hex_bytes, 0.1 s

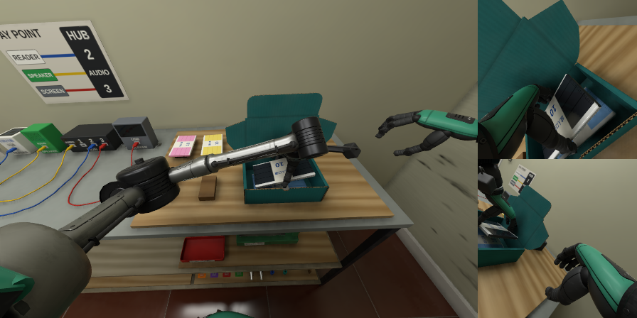R 409 271 359, -31 87 38, -53 -49 69, 48, tips 15 15 124, 21 78 126, 4 78 125, -12 79 122, -27 81 109. L 124 361 357, -13 99 5, -11 4 -99, 96, tips 19 10 123, 22 -107 124, 3 -94 125, -13 -103 121, -28 -94 108. Base. Head 13 32. Camera 1270, -2 66 75, 100 4 0

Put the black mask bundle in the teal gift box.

8008008008008008007EF800800800800800800800800800800800800800800800813805892800800800282800800800800800800800800800800800800800800800800800800800800
